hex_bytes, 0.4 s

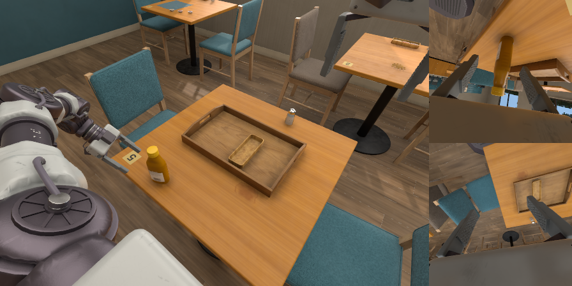R 235 178 315, 0 100 0, -77 0 64, 104. L -298 615 513, 69 71 -14, 22 -2 97, 86. Camera 1481, 0 72 70, 100 0 0

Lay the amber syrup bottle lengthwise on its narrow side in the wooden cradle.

7FB7F880080080080100074E8BA8A687075183D2C7
